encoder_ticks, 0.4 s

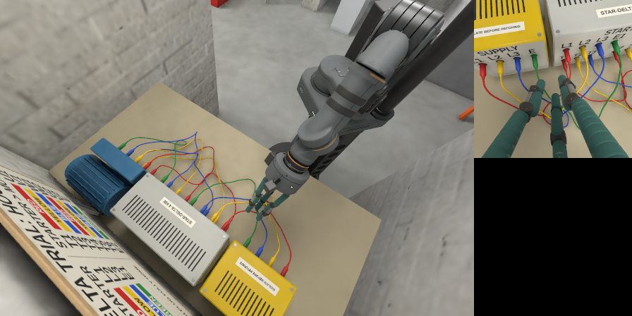R joints -87 56 21 123 -48 1 -174, 475 394 177, 50 28 -82, 84 -38 38, 30. Torso joints 815. Base. Camera 586 518 831, -13 -43 -90, -97 25 3
1062,2684,2287,3450,1504,2060,72,30,815,0,0,2048

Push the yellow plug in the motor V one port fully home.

1083,2658,2284,3445,1430,2105,74,30,815,0,0,2048
